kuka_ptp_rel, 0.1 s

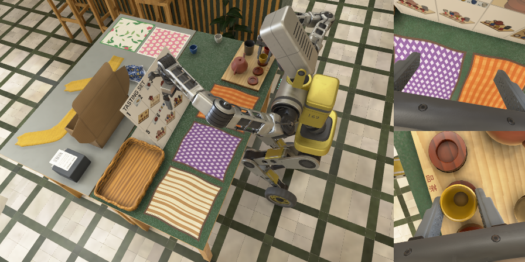R joints 120 103 -107 137 110 -88 -46, 259 -292 52, 4 37 -93, 99 -11 0, 46. L joints 131 29 -122 64 125 -98 27, 520 238 220, 0 0 -100, 0 -100 0, 110. Torso joints 237. Base. Camera 34 868 1186, 29 -44 -85, -91 -40 -10

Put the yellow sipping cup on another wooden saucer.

R: PTP_REL {A1 -0.01, A2 0.05, A3 -0.02, A4 -0.01, A5 0.05, A6 0.06, A7 -0.01}
R: GRIP(62.1)
